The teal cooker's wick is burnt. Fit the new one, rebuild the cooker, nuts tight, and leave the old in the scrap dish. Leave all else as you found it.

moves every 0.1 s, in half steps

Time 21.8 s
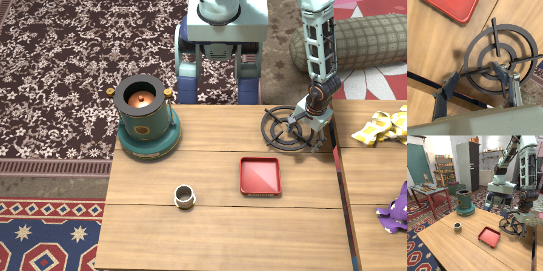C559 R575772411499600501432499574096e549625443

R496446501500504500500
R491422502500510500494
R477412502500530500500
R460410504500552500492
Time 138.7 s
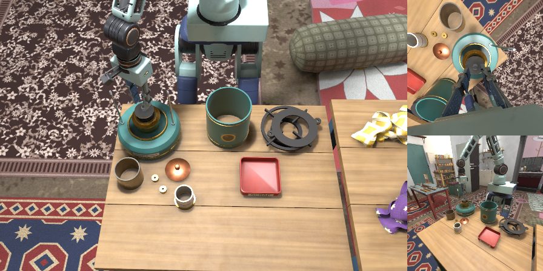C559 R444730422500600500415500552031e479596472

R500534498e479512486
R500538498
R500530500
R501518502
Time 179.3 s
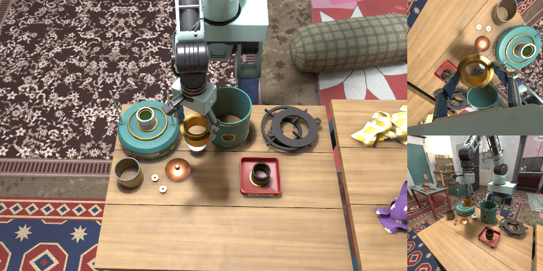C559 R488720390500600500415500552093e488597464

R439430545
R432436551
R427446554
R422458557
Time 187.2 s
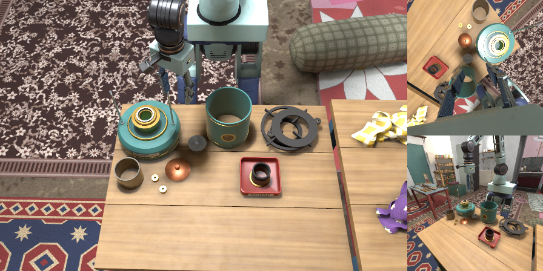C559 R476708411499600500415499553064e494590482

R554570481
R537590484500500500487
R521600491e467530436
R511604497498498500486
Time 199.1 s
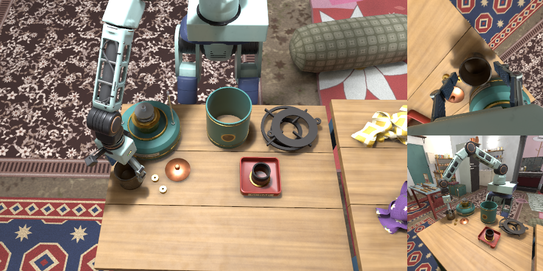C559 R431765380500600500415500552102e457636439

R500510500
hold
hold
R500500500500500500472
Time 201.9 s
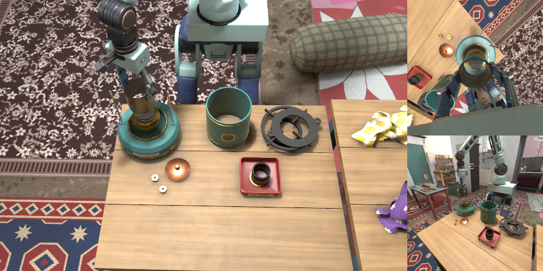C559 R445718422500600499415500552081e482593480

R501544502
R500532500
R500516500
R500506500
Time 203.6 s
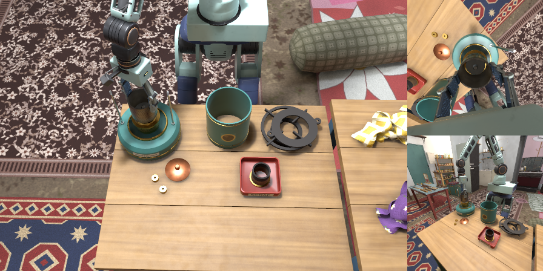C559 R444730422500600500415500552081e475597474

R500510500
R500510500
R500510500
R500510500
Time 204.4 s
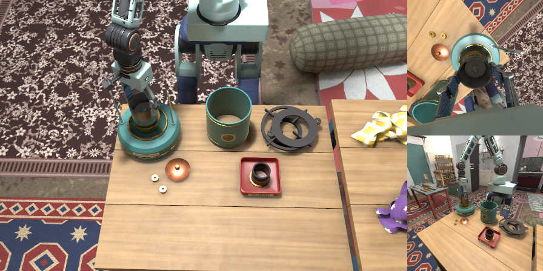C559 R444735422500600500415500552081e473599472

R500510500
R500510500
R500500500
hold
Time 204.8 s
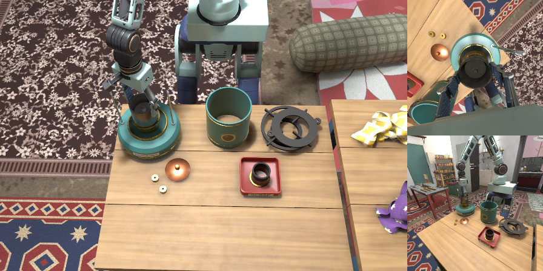C559 R444736422500600500415500552081e473599471

hold
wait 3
R500500500500500500520
hold
hold
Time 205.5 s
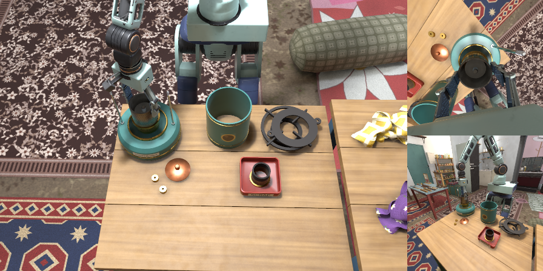C559 R444736422500600500415500552091e473599471

hold
hold
R500490500
R500474500
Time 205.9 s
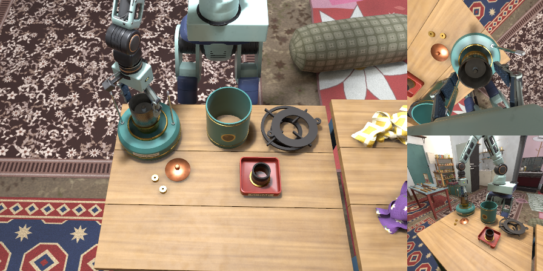C559 R444735422500600500415500552102e473599472

R502454500
R503436497500500500494
R510434484
R522446468500500500483
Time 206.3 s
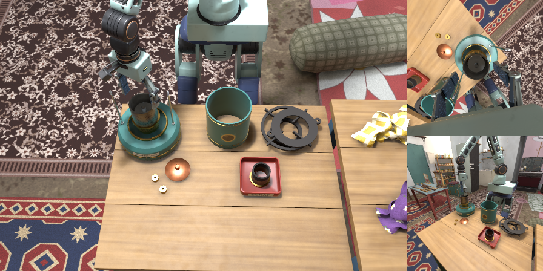C559 R445724421500600499415500552099e479595477

R538470448
R550496430502500500483
R556520423
R556538425500500500483
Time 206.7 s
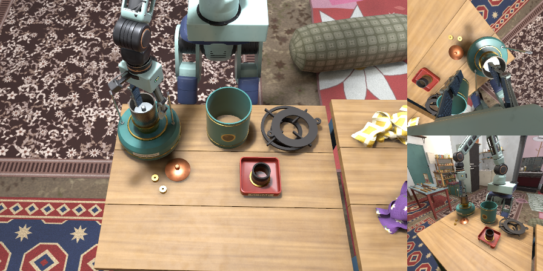C559 R455721406499600501415499552073e481596470

R550552430
R544564439498500500483
R538576446
R532586454498500500483
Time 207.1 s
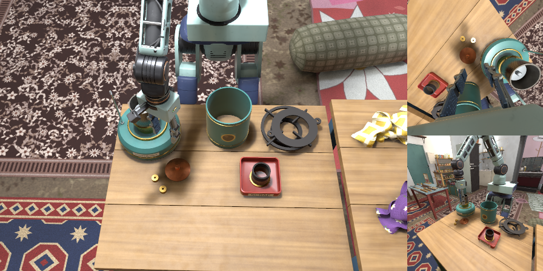C559 R465734392500600501415499552050e479605455

R525592467
R516594477498500500489
R509590488
R503580495e485546461
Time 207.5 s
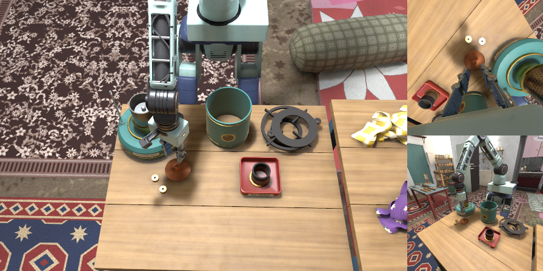C559 R469755387500600501415500552034e477617442

R499558498
R500540500
R500522502
R500510502
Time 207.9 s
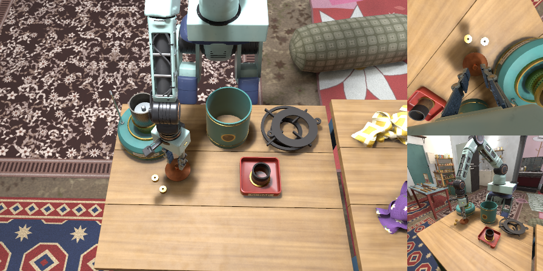C559 R469765387500600500415500552034e475623437

hold
hold
R500502500
R500514500
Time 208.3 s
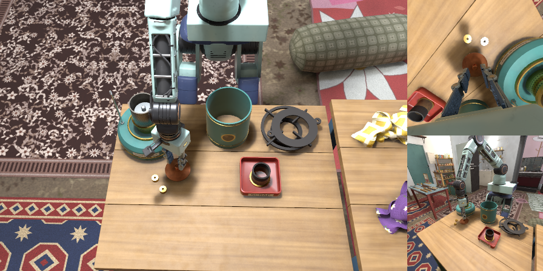C559 R469766387500600500415500552034e475623437

R500528500
R500534500
R502530500
R500516500
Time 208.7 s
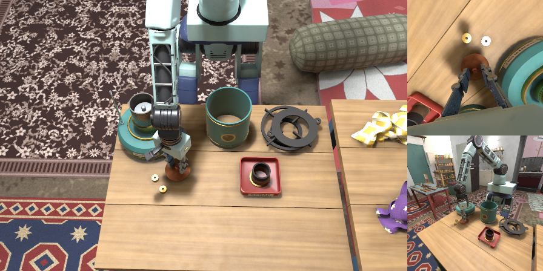C559 R469772387500600500415500552034e475628434

hold
hold
R500500500500500500467
hold
hold
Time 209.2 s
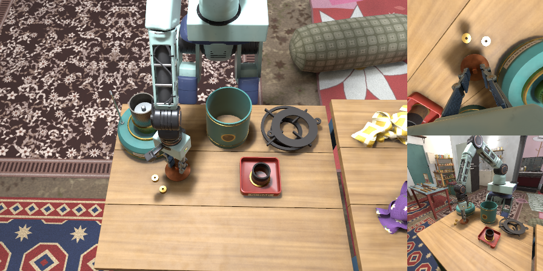C559 R469772387500600500415500552027e475628433

hold
hold
hold
R500498500
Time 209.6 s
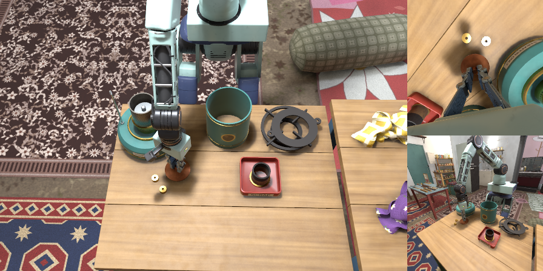C559 R469772387500600500415500552015e475628433

R500484500
R500466500
R500442500
R500422500
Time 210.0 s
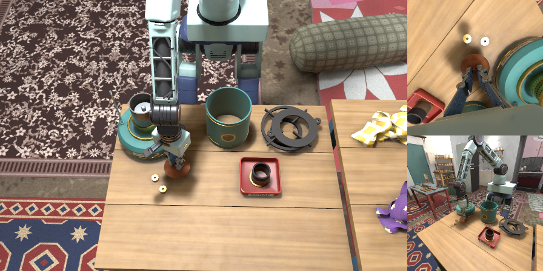C559 R469765387500600500415500552015e476623437

R500406500
R500400502
R496400509
R490402516
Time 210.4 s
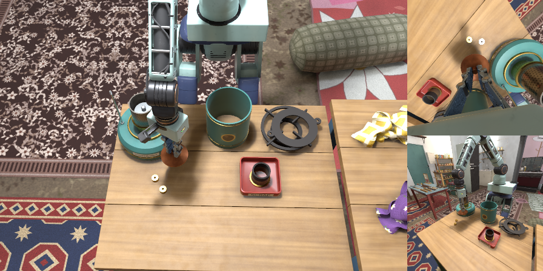C559 R469744387500600500415500552015e479610448

R482406524
R475412535
R465422549e501460568
R458434562
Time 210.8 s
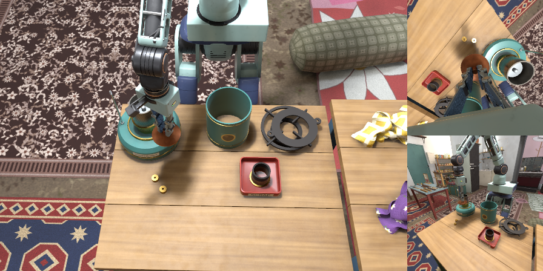C559 R463724395500600499415500552015e481600463

R452448568
R447462573
R446478577
R446492577
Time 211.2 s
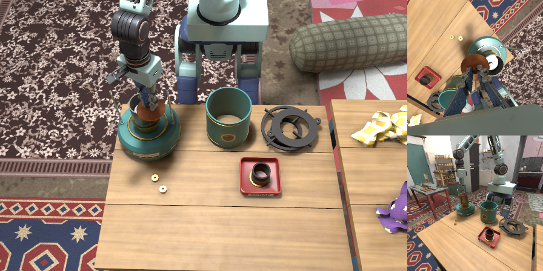C559 R454716409500600499415500552015e483594476

R453510563
R466522545
R482524524
R493522511
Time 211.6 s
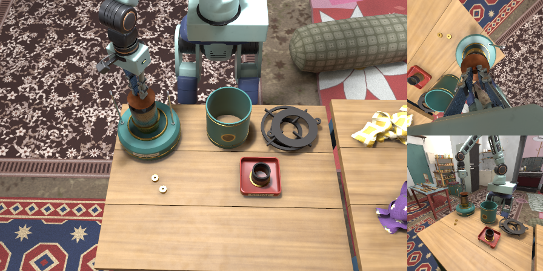C559 R445719422500600500415500552015e481593480

R498514501
R500506500
hold
hold
hold
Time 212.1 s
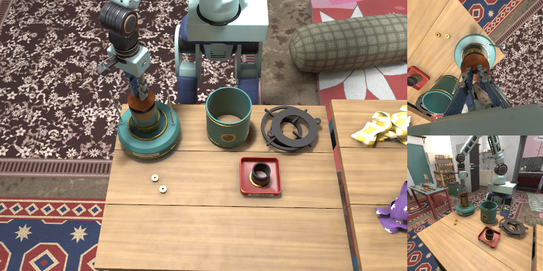C559 R444721422500600500415500552015e480594479

R500502498
R499506498
R499508498
R500508498
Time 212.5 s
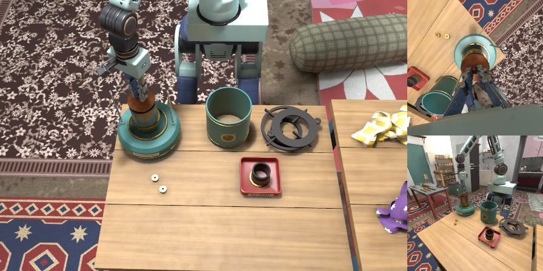C559 R444722422500600500415500552015e480594478

R500508500
R500510500
R500510500
R500510500
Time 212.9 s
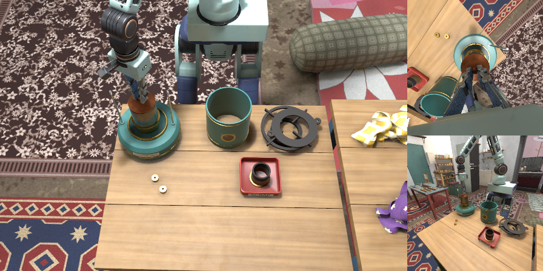C559 R444724422500600500415500552015e479595477

R500508500
R500508500
R500508500
R500500500
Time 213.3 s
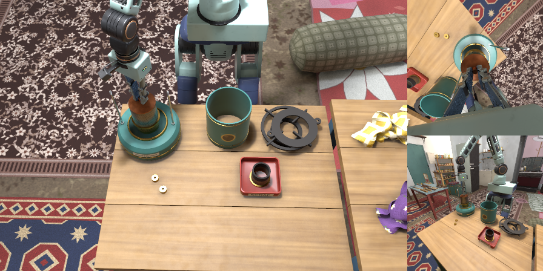C559 R444725422500600500415500552015e478595476

hold
hold
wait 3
R500500500500500500518
hold
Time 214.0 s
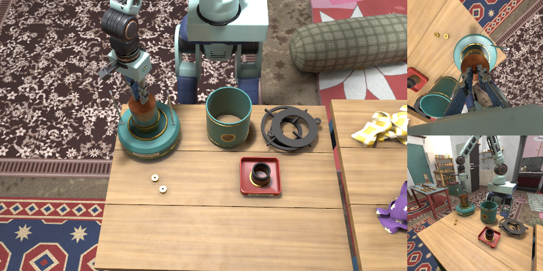C559 R444725422500600500415500552015e478595477

hold
hold
hold
R500486500
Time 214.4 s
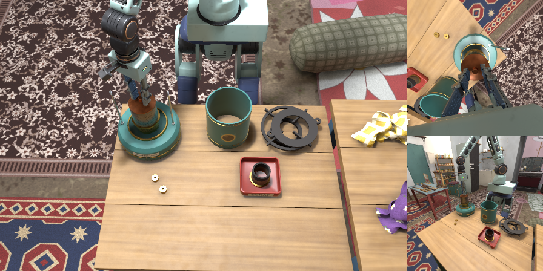C559 R444725422500600500415500552033e478595477

R500470500
R506448500
R513432499
R535432499
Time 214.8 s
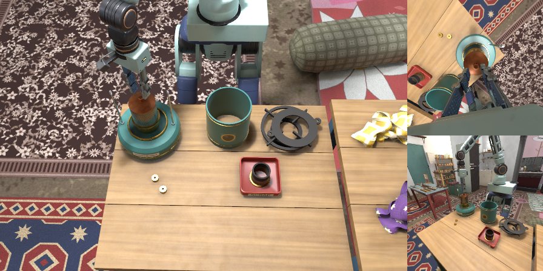C559 R446714422500600500415500552033e484592482

R563448495500502500497
R584468494
R597486493
R603500493500502498500
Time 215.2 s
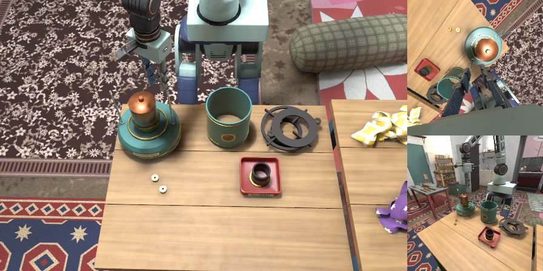C559 R463706420499600499415500553030e495589488

R605510491500504498500
R603518493
R601524492500502498497
R599528492500502498500
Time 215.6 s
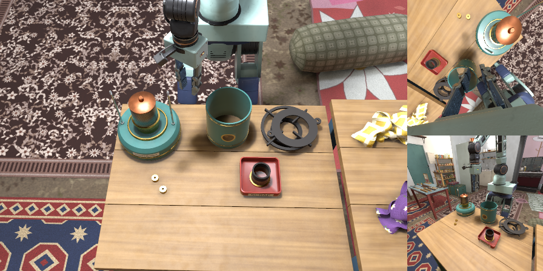C559 R485710419499600500417500555028e500588488

R599532492
R597536491500502500500
R597540493
R593544492499502498500
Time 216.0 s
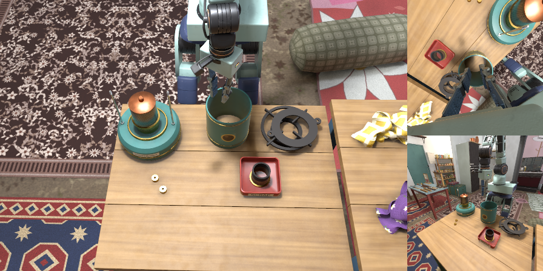C559 R507718417499600501417499556027e501589482

R591550492499504498500
R578552493499502498497
R565554494e502522441
R540544498e500520452
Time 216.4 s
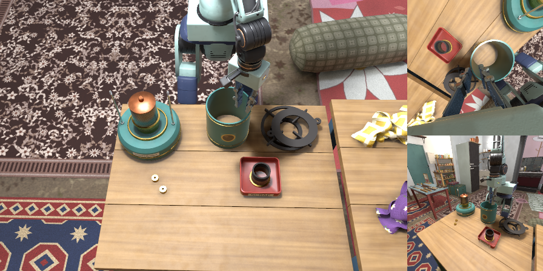C559 R525729415500600500418499557024e502593469

R519532499
R506518500500502500500
hold
R500502500
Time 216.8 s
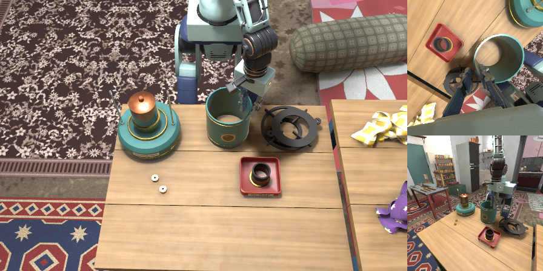C559 R527734415500600500419499558024e502595464

R500500500
hold
hold
R500514500
R502528500
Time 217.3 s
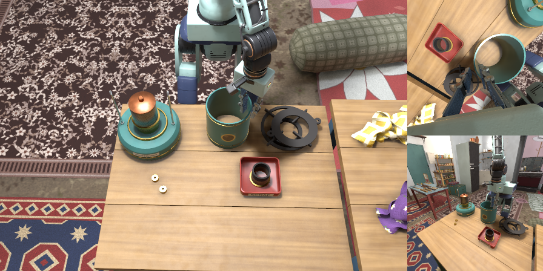C559 R527735415500600500419500558024e502596463

R502542500
R502548499
R500542500
R500528500
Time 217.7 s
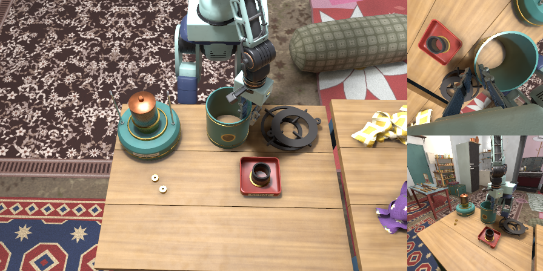C559 R528744415500600501419499558024e504600455

R500514500
R500504500
hold
R500498500498500500476
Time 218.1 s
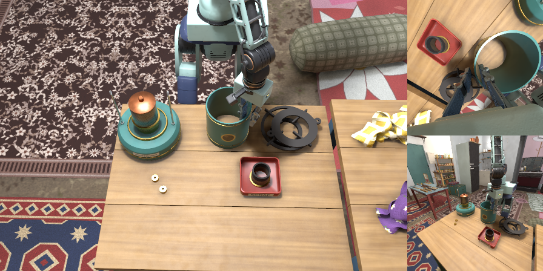C559 R528746415500600500419500558024e504601454

R500500500
hold
hold
hold
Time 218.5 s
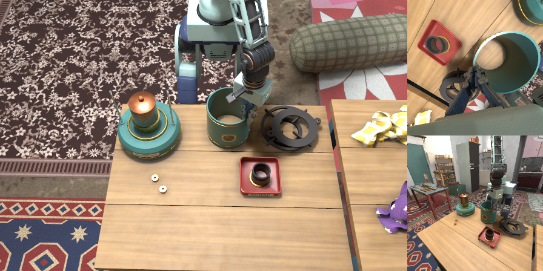C559 R528746415500600500419500558002e504601454

hold
R500496500
R500482500
R500460500
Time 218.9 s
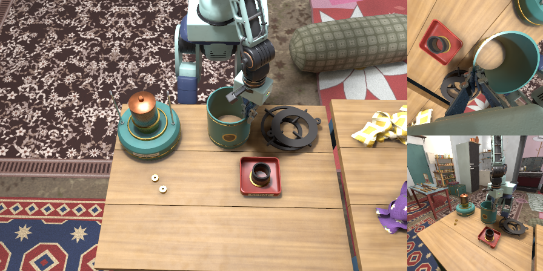C559 R528744415500600499419501558002e504600456

R498432501502500500500
R500408500
R500394500
R500390500
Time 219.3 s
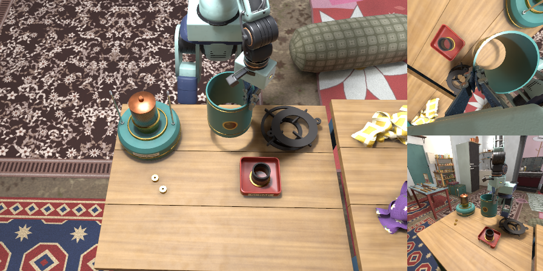C559 R528726415501600500419501558002e503593471

R496390501
R492390500501500502500
R480394499
R468396498
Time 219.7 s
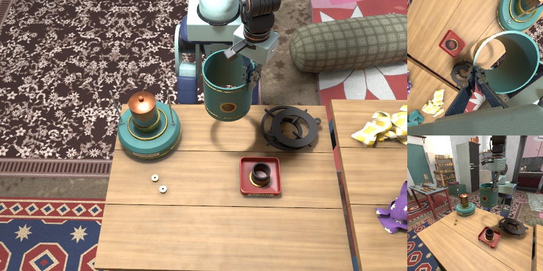C559 R525702415500600500419500558002e506588488

R453402499
R439410497501500502500
R425424496
R413436495
